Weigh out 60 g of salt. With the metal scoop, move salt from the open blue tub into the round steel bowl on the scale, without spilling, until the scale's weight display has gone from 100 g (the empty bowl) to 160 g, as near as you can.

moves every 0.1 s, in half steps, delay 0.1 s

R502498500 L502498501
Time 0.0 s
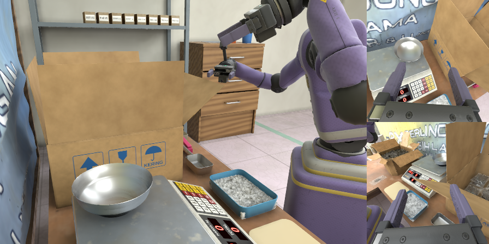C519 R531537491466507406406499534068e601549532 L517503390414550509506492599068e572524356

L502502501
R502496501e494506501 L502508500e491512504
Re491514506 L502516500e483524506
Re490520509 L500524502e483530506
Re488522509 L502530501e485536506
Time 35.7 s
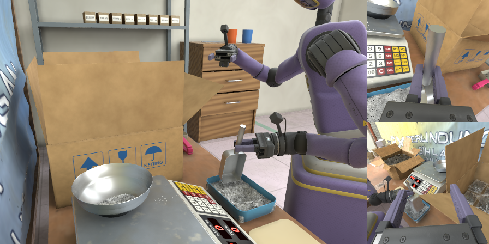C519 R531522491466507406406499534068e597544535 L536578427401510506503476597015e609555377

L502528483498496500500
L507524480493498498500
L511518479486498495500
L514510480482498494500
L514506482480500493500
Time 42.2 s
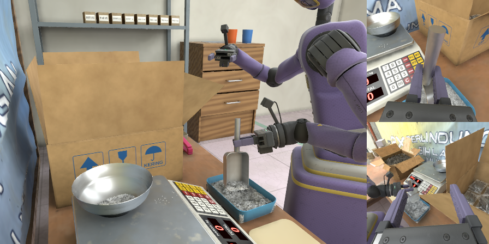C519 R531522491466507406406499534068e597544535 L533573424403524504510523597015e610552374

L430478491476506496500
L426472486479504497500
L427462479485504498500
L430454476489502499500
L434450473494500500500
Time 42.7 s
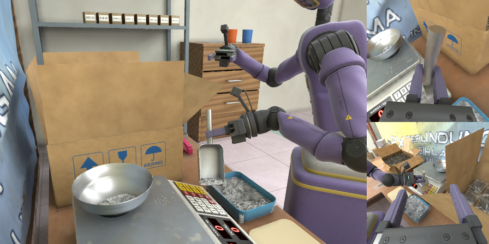C519 R531522491466507406406499534068e597544535 L513566421404529505516540590015e591555371

L435448471496500501500
L435444471
L435444471498500500500
L437444471
L437444471498498500500
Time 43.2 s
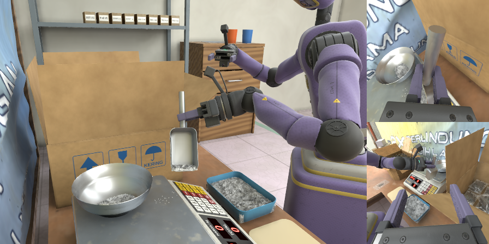C519 R531522491466507406406499534068e597544535 L494551413405530504517543589015e573547366

L435450471
L436456469500496502500
L438466466500492502500
L440478466502488501500e465504523
L440492466504486501500e467516531
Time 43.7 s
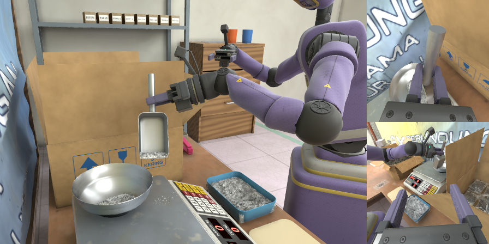C519 R531522491466507406406499534068e597544535 L476540405404529500513543589015e562538366

L441500463504484501500e468516535
L443502463505484503500
L445506462507482502500
L451508463509484504500
L462504464514486505500
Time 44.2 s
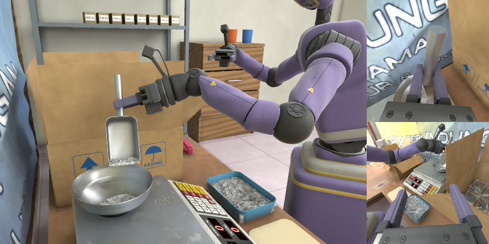C519 R531522491466507406406499534068e597544535 L459540395405528488499538593015e553541374

L479504466518488508500
L492502469523490511500
L503500470526492512500
L511500468528494512500
L515500469528496512500
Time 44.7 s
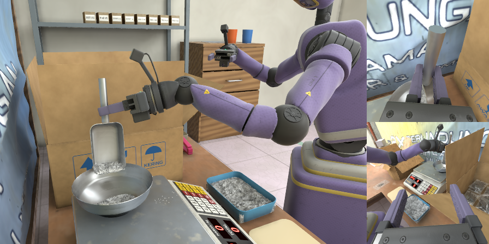C519 R531522491466507406406499534068e597544535 L455541386404522485488517598015e552543376

L515500471526496512500
L515500471524496513500
L515500471524496513500
L516502475521496511500
L515502480519496510500
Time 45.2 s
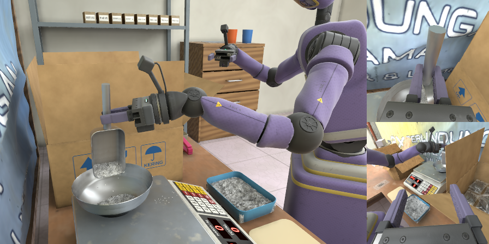C519 R531522490466507406406499534068e597544535 L458542378402514486485491598015e559546374

L511502485514498507500
L508502490510498506500e502512510
L505498495e499510511
L502496501500500500500e494502508
L497494513488502495500e486492503
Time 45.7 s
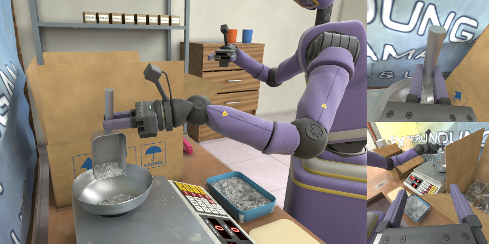C519 R531522491466507406406499534068e597544535 L460542375402511486484480597015e562549374

L492494525479504489500e476486504
L489494532474504488500e472484505
L489496530477504489500
L494496518486502493500
hold
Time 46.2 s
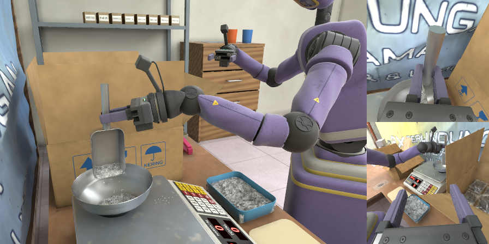C519 R531522491466507406406499534068e597544535 L457542381403518486486500599015e557546375

hold
hold
hold
hold
L505496503
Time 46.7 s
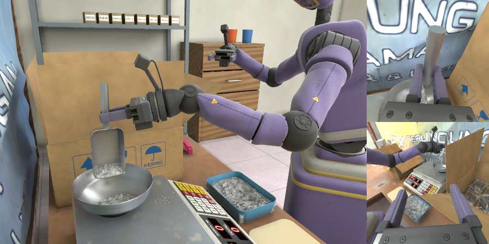C519 R531522491466507406406499534068e597544535 L457542381403518486486501599015e557545375

L505496505
hold
L502496501
hold
L504496499
L508496492507500504500
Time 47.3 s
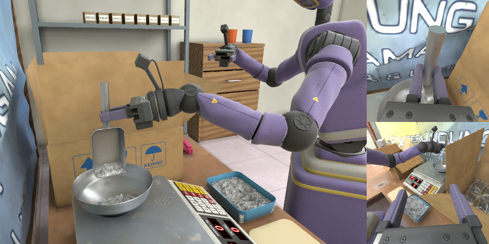C519 R531522491466507406406499534068e597544535 L457542382403518486486501599015e557546375

L512496483517498508500
L516500475523496511500
L517502471526496514500
L517502471524496515500
L516502475519496512500
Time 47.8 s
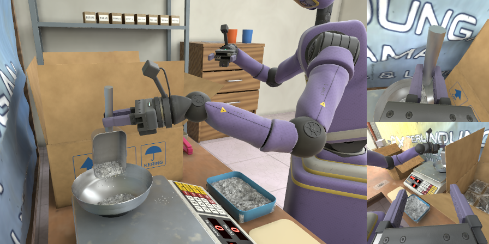C519 R531522491466507406406499534068e597544535 L460542376402511487485481597015e561548374

L511500485512498505500
L503498497
L497496513491502496500
L490492525479502491500
L489492530474502488500
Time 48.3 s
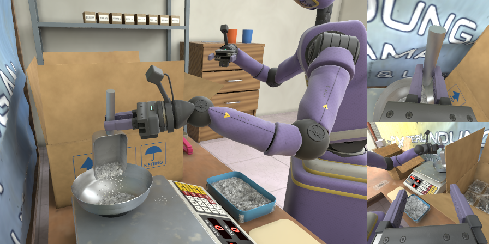C519 R531522490466507406406499534068e597544535 L460542375401510486484479597015e562550374

L489494530474504488500
L495494520483504492500
hold
hold
hold
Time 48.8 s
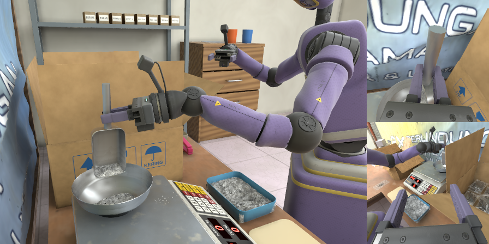C519 R531522490466507406406499534068e597544535 L458542380402516486485495599015e558546374

hold
hold
hold
hold
hold
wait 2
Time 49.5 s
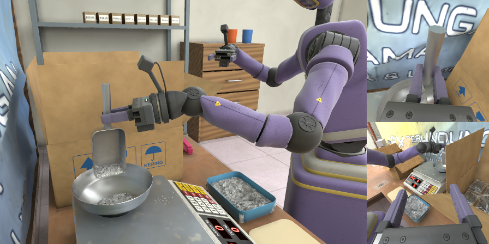C519 R531522491466507406406499534068e597544535 L458542380402516486485495599015e558546374

hold
L508498492507498504500
L512498483517498508500
L515498476521498511500
L515502471524496513500
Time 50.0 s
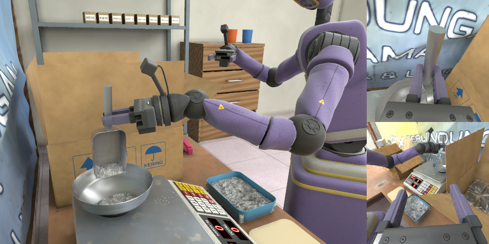C519 R531522491466507406406499534068e597544535 L459542376402512487485484597015e561548373

L516504475521496511500
L514502480517496510500
L510500489510498506500
L504496499
L497492513490502494500
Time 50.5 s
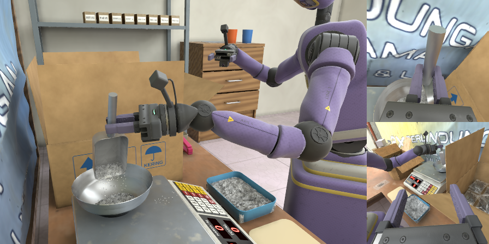C519 R531522491466507406406499534068e597544535 L462543372401507486484470594015e564551374

L490492525479504489500e476488504
L487492530474504488500e473488507
L489494530477502489500e474484502
L496494517486502493500e484488500
L501494506
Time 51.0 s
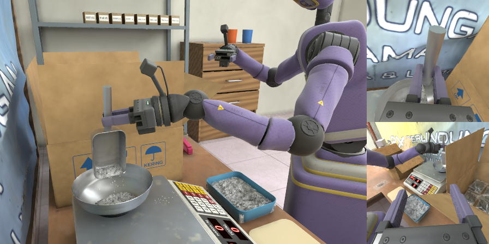C519 R531522491466507406406499534068e597544535 L458542378402514486484490598015e560548374

hold
hold
hold
hold
hold
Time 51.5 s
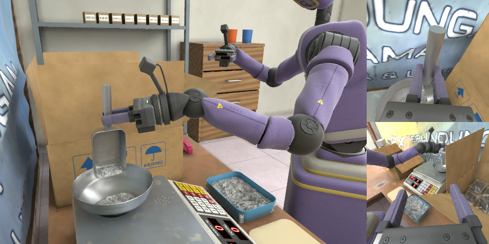C519 R531522491466507406406499534068e597544535 L458542378402515486485490598015e559547374

L500494506493500498500
L497488513488502495500
L495482522483502492500
L497482528477504491500
L502480534475506490500
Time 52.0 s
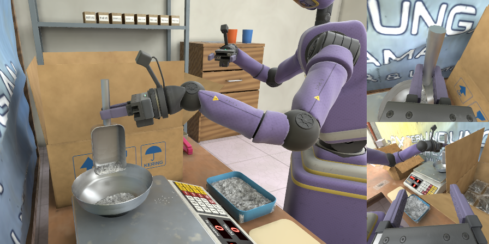C519 R531522491466507406406499534068e597544535 L457540382403518485485501599015e557545374

L512482540474506488500
L532488544475506490500
L551494547479506491500
L566500549484506494500e517508494
L577508551488506495500e523516494
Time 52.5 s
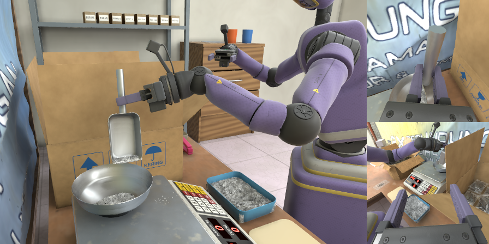C519 R531522491466507406406499534068e597544535 L465537394404525486492525597015e556541372

L580520548491504496500
L579532544
L578540540
L578546538500500500500
L575550537500498500500
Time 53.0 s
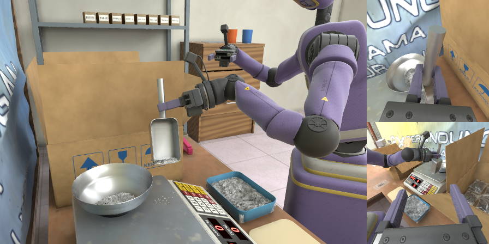C519 R531522491466507406406499534068e597544535 L486545406404526487495531595015e564546370

L575554537
L577554536500498500500
L577552536500498500500
L577552536502498500500
L579548534504498501500
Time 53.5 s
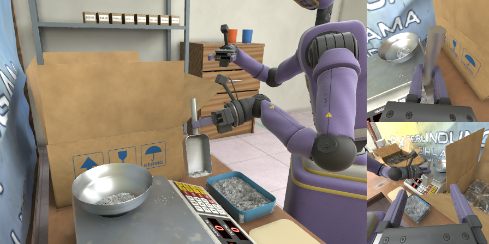C519 R531522491466507406406499534068e597544535 L507559416405526485493531595015e577556374

L580542529509500502500
L581538525514502505500
L581530517520504507500
L577524510525506508500
L566520500528506512500
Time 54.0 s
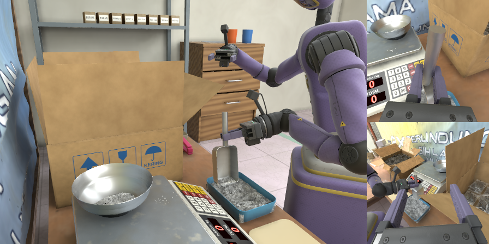C519 R531522491466507406406499534068e597544535 L528569423403523490494518598015e594559377

L554518493530504513500
L541514483532502511500
L529510476532502511500
L519510470532500513500
L517512469534500512500
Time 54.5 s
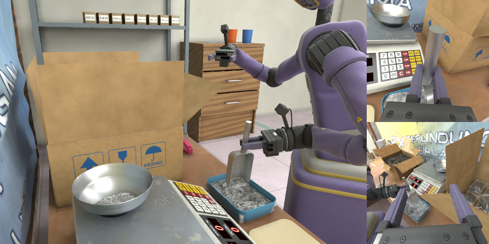C519 R531522491466507406406499534068e597544535 L540573419401514498497488599015e602551369

L515512469534500512500
L515514469532498513500
L514516472530498511500
L513516476527500508500
L508512483520500505500
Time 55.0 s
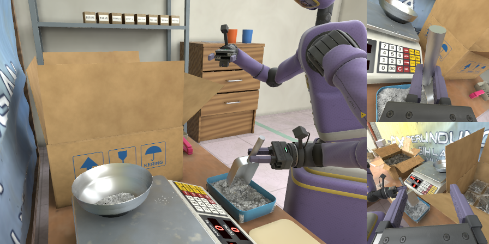C519 R531522491466507406406499534068e597544535 L544578411400502501500459591015e601546365

L505508488514500505500
hold
L503500497502500501500
L502498500
hold
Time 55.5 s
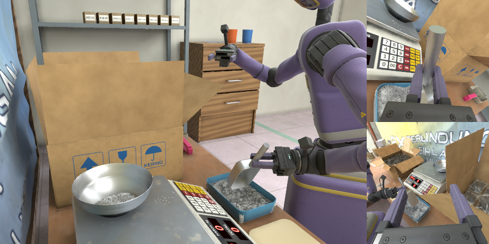C519 R531522491466507406406499534068e597544535 L545579409400499501501451587015e601546365

hold
hold
hold
L500500498500498500500
hold
hold
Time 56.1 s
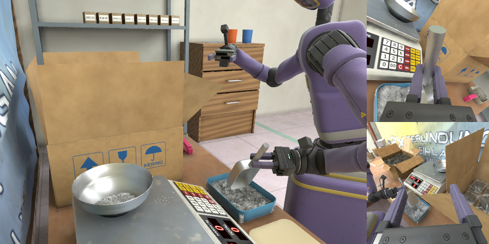C519 R531522491466507406406499534068e597544535 L545580409400499500501451587015e601546365

hold
Le485502498
Le466502494
Le453504495
Le450504496
Le451504500
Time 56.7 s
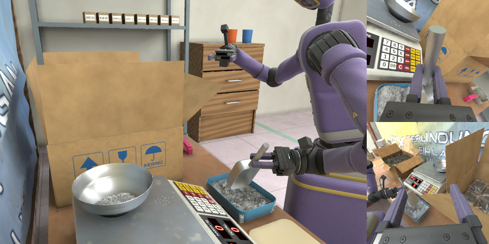C519 R531522491466507406406499534068e597544535 L545580409400499500501451587015e595547364

Le453504503
L501498504498500500500e466504504
L499494511494500500500e486504503
L497488519487502499500e501506504
L495482530479502499500
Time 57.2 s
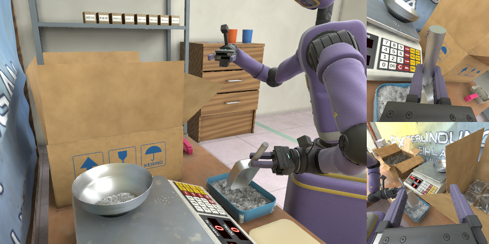C519 R531522491466507406406499534068e597544535 L544579411400500500500455589015e586548365

L493480539473500499500
L491478546468502498500
L489478548467502498500
L488482550465502499500
L490484552465502499500
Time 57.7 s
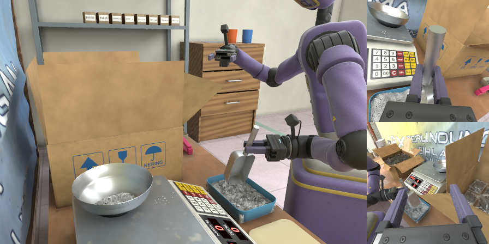C519 R531522491466507406406499534068e597544535 L542574421400503501500478598015e587553369

L490486552464502497500
L490490552464502497500
L490492552464502497500
L490496550464502497500
L490498550464502497500e488526550
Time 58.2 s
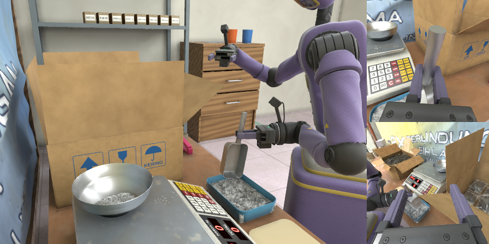C519 R531522491466507406406499534068e597544535 L539571436400506500501513599015e588562380

L490500550464502497500
L489504548464502497500
L487508549464504497500
L483510548466504494500
L479512549465502492500
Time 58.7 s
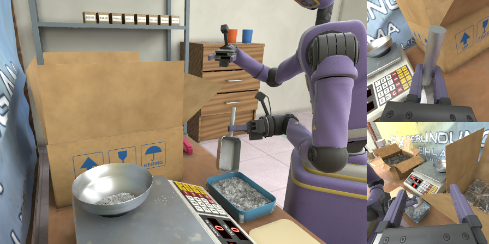C519 R531522491466507406406499534068e597544535 L535572450400509499503546589015e586568394

L475516548465502490500
L472520546466502488500e473506556
L470524547467502486500e467502558
L470524545467502486500
L471526542466500486500
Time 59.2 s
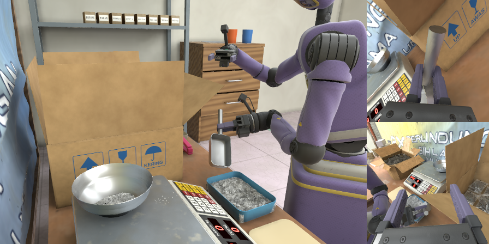C519 R531522491466507406406499534068e597544535 L527577463402518495510572568015e580570410

L471528540466500486500
L472530538467502486500
L473532534468502487500
L473532532466502488500
L475532531466502486500
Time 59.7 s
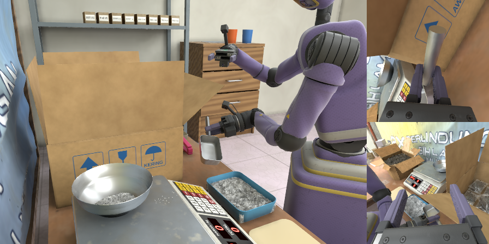C519 R531522491466507406406499534068e597544535 L519586475405527488520589542015e575568426

L476534529467500486500
L479532524470500487500
L482530519472502486500
L485524514477502489500e481458554
L490516509484500494500e486460549
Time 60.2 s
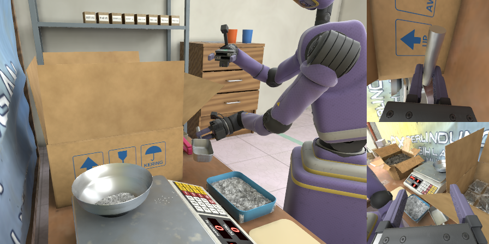C519 R531522491466507406406499534068e597544535 L512596484409534479533594511015e570558444

L495508503491500496500
L500500500495500497500
L501496496
hold
hold
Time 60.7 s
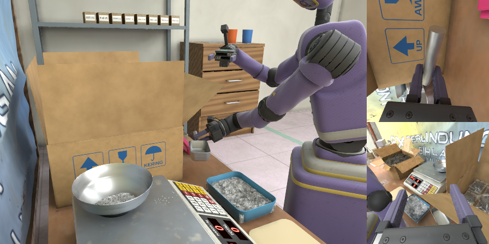C519 R531522491466507406406499534068e597544535 L510598485409535476535593505015e569554449

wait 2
R501496498 L503502495e499500504
Re490508502 L503510495e497510503
Re489514505 L501518498e496524499
Re485518508 L501526498e493534498
R503496497e484520508 L501530498e493540498
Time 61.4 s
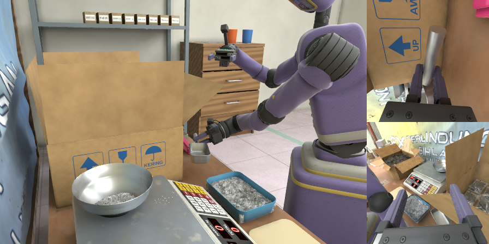C519 R531522491466507406406499534068e596545536 L510601485410535476535593505015e569558448

Re481522507 L501530496e493542498
Re481522507 L501530496e493542496
R501498498e483520506 L501526498e493538498
R501500498e484516504 L501520498e496530499
Re488512503 L501514496e496520501
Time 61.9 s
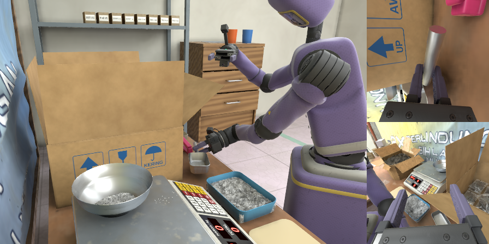C519 R531522491466507406406499534068e592551539 L510610485410535476535593505015e567570447

Le497508503
hold
L501496498
hold
hold
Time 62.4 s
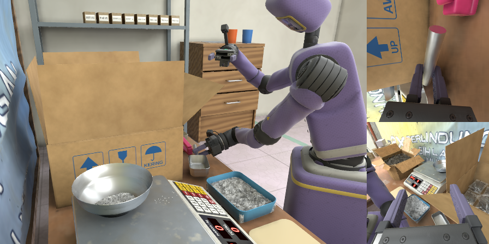C519 R531521491466507406406499534068e591552539 L510612485409535476535593505015e567573446

hold
L501502496
L501506496
L501506498
L503502497500500500514
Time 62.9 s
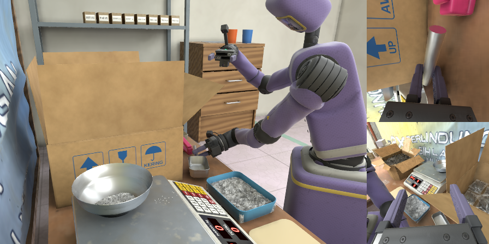C519 R531522491466507406406499534068e591552539 L510614485409535476535594505015e567573447

hold
hold
L501498498
hold
hold
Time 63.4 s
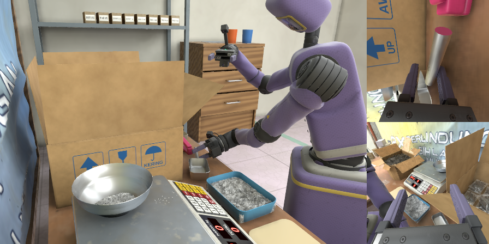C519 R531522491466507406406499534068e591552539 L510614485409535476535594504029e567572448

hold
L510492498
L518488499
L527484501500500498500e500506492
L534476506501500496504e495508489
L532464502502500491500e492508484
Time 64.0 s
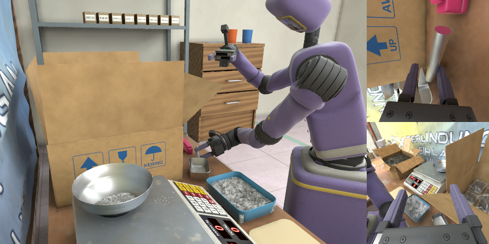C519 R531522491466507406406499534068e591552539 L514612486410536476536593504029e568573446

L527450499503500487509e467498482
L519444495501500481500e436480485
L513444493499500480500e430468491
L511454493499500482500e446470497
L507468494501500487500e468478502
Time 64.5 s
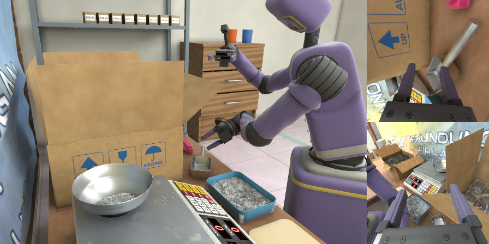C519 R531522491466507406406499534068e591552539 L521600486416549478549587505038e557571441

R501498498 L501482498e484488504
L500492498500498498503
hold
L501498498500500500500
L501498498
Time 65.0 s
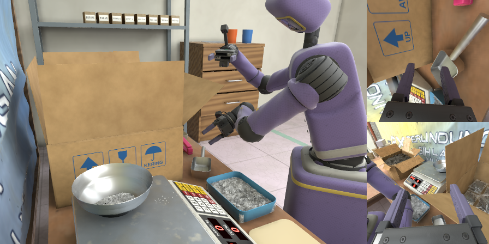C519 R531522491466507406406499534068e591553539 L521596486419554477554584506041e552569441

hold
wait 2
L501502498503506497497
L501508498507512494496
L501514498509518494500
L503520497512524491496e482504461
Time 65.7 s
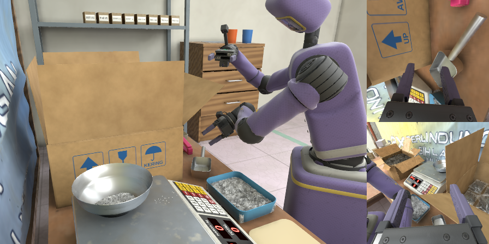C519 R531522491466507406406499534068e591552539 L521597485419556482556583505039e552569438

L506524499514528488500e470496456
L504526501515530486500e464488455
L504526499515532486500e462482454
L504526499515532486496e464478455
L502526500513528486500e470478462
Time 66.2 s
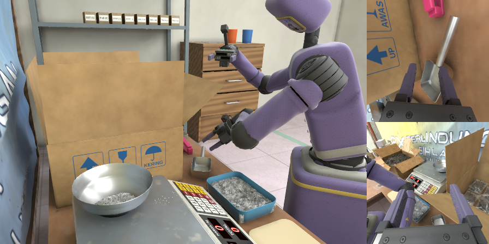C519 R531522491466507406406499534068e591552539 L522604486425565512565576499035e544568426

L500526502512526489500e476478469
L495526503510520491500e479480483
L487526507507512494500e485482498
L482526509503506497500e490484511
L480524511e494486518
